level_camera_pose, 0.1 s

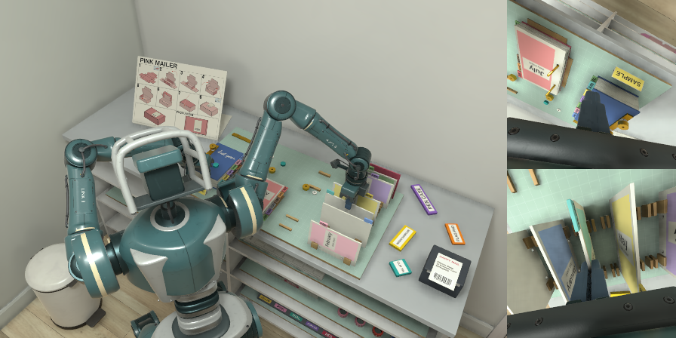R 332 1106 986, -1 100 0, 56 0 83, 3. L -159 1087 1109, 32 91 27, -90 20 38, 0. Base. Camera 1233, 0 69 72, 100 -1 0
R583777496499600500556500583003 L460772527532591527410520538000 B500500500

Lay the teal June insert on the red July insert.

R582772497499600500556500583000
